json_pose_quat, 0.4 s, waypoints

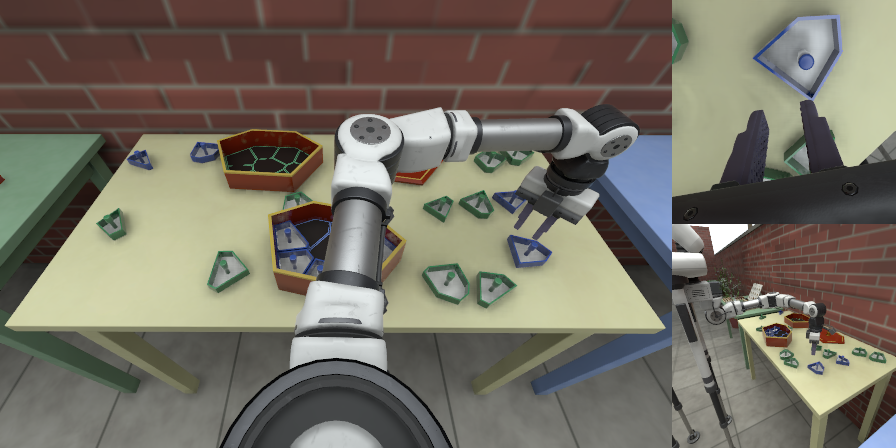R 646 -400 99, -1 1 -100, -71 -70 0, 28. Base. Head 0 50. Camera 247 0 583, 65 0 -76, 0 -100 0
{"arm": {"position": [0.646, -0.400, 0.099], "rotation": [0.001, -0.922, 0.387, 0.006], "gripper": 0.028}, "base": [0.000, 0.000, 0.000], "head": [0.001, 0.869]}

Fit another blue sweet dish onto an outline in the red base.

{"arm": {"position": [0.645, -0.436, 0.069], "rotation": [0.002, -0.924, 0.382, 0.002]}}
